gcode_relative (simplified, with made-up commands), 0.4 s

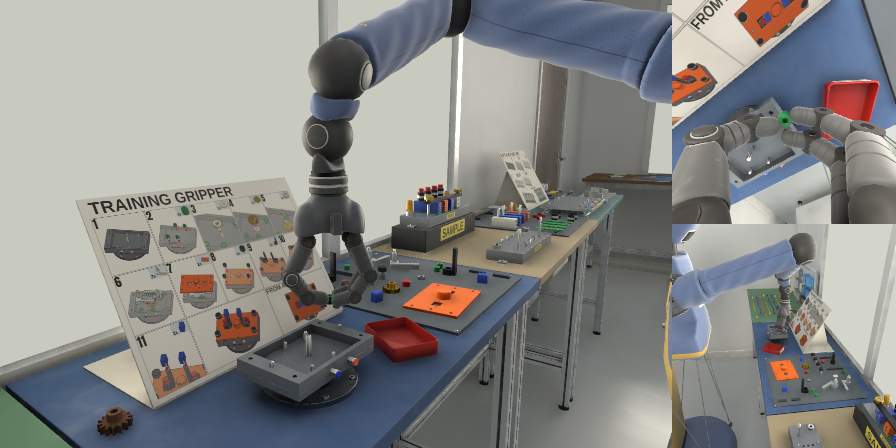R 610 92 79, -1 0 -100, -62 -78 1, 5, tips 0 -16 158, 15 16 160, -15 8 159. Base. Camera 185 646 342, 59 -79 -19, -80 -60 -1

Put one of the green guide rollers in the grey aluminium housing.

G91 G1 X3.2 Y52.0 Z3.6 A-0.2 B-0.1 C7.3 S1.7
